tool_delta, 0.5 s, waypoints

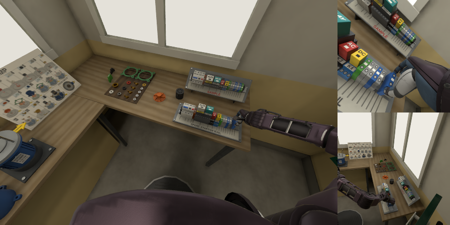R 381 592 344, -4 100 2, 35 0 94, 23, tips 13 14 104, 13 61 105, 6 37 53, -8 36 47, -18 35 43. Base. Camera 666, 0 83 56, 100 0 0

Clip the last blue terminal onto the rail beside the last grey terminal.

R511499508499500498485t501516497i502484496m500500500r500499500l501499501 B500500500
